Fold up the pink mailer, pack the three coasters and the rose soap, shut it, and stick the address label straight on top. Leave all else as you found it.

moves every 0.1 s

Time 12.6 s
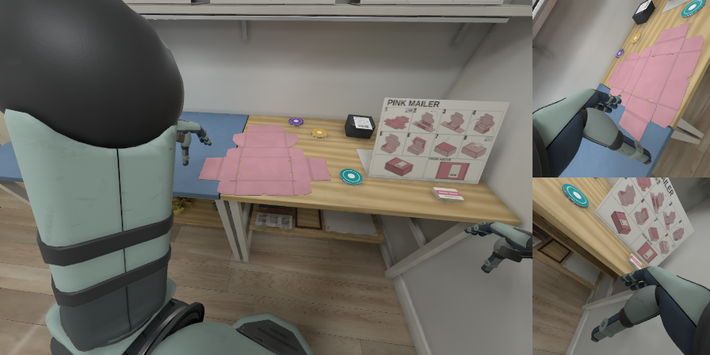C546 R628609295500600500539500592081t513490603i518589604m503590605r489590602e571518254 L451578351500600500461500408081t513510603i518411604m503411605r489410602e473509279 E523546

R499499499 L499499499
R499498499 L499498499
R500493499e501494501 L499493499e500494501
R500486499e501487501 L500487499e500487502
R500480499e501481501 L500480499e501481502
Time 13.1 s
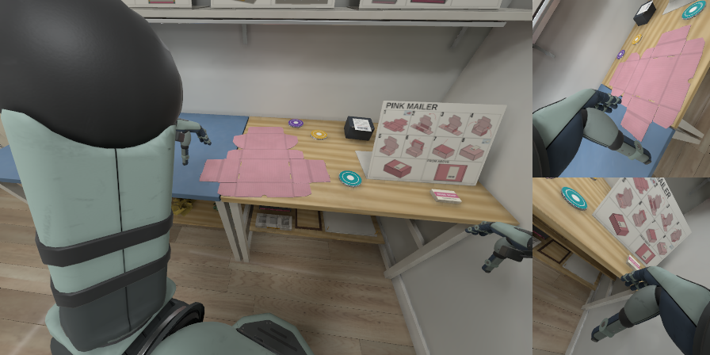C546 R628608295500600500539500592081t513490603i518589604m503590605r489590602e571519254 L451578351500600500461500408081t513510603i518411604m503411605r489410602e473510279 E523546

R499476499e500479500 L500476499e500479500
R499472499e498477499 L499472499e499478499
R499474499e499478499 L499474499e499478500
R500477499e500479501 L499477499e500479501
R500479499e501480501 L499479499e500479501
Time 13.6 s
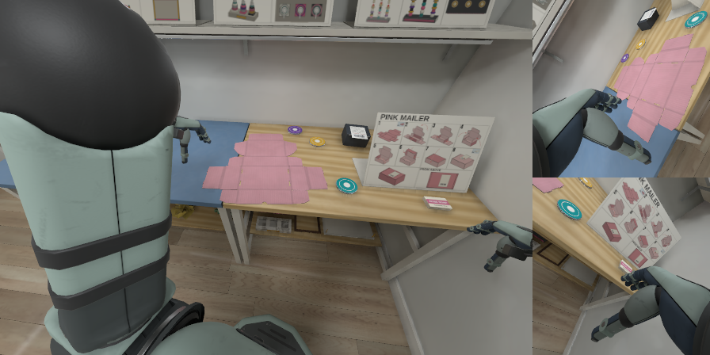C546 R628607295500600500539500592081t513490603i518589604m503590605r489590602e571518254 L451577351500600500461500408081t513510603i518411604m503411605r489410602e473510278 E523546

R500478499e501480501 L500479499e500479501
R499478499e500479501 L500479499e500479501
R499478499e501479501 L499478499e500479502
R499479499e501479501 L499478499e500479502
R500478499e501480501 L499478499e500479501
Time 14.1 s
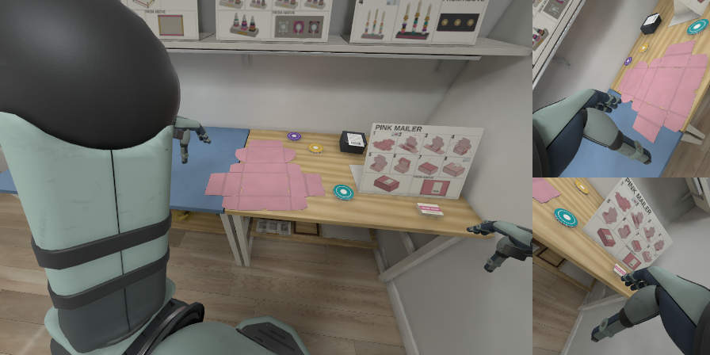C546 R628607294500600500539500592081t513490603i518589604m503590605r489590602e571518253 L451577351500600500461500408081t513510603i518411604m503411605r489410602e473510278 E523546

R500478499e501480501 L500478499e500479501
R499478499e501480501 L500479499e500479501
R499479499e501480501 L499479499e501479502
R499481499e502481502 L499481499e501480503
R499486499e503483504 L499486499e501481504
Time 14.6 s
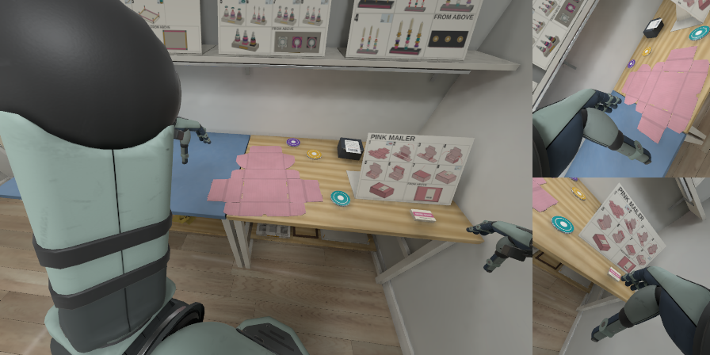C546 R628608295500600500539500592081t513490603i518589604m503590605r489590602e571519254 L451577351500600500461500408081t513510603i518411604m503411605r489410602e473510279 E523546

R499492499e503490503 L500493499e501489504
hold
hold
L499498498
R500498499
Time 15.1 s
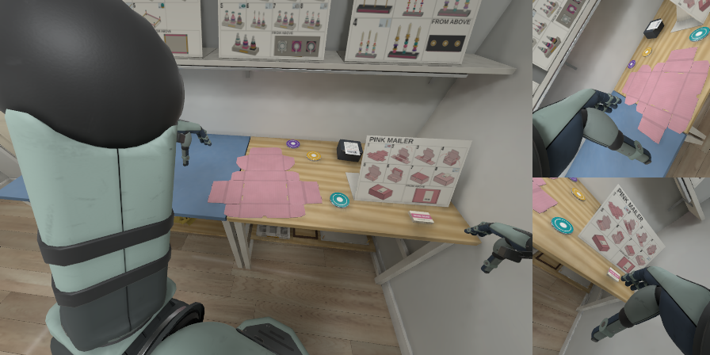C546 R628609294500600500539501592081t513490603i518589604m503590605r489590602e571518254 L451579351500600500461500408081t513510603i518411604m503411605r489410602e473509279 E523546

hold
R494501502501496500500 L505505500500503500500
R484504506501490500500 L515515501501508500500
R478506510501486500500 L523524501501513499500
R476506512501485500500 L527527501501516499500
